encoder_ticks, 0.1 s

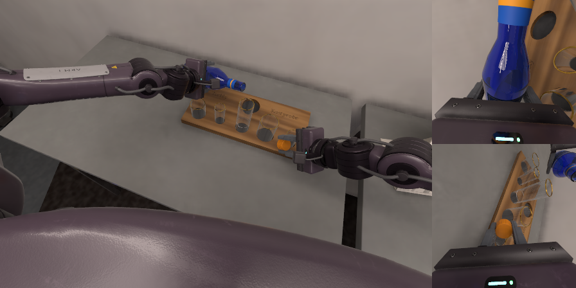R joints 97 72 -127 130 -17 -18 -168, 446 -134 98, 49 49 -71, 71 24 66, 32. L joints 81 52 -102 104 -14 -33 -162, 646 127 141, 80 -27 -54, -55 2 -83, 69. Torso joints 781. Base. Head 10 60. Camera 122 11 615, 49 9 -87, 17 -98 0
3151,2868,598,3525,1853,1844,142,32,2965,2634,882,3231,1889,1671,204,69,781,0,0,2048,2162,2731

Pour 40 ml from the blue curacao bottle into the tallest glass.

3132,2879,586,3516,1878,1850,109,0,2996,2615,849,3241,1882,1618,182,53,780,0,0,2048,2162,2731
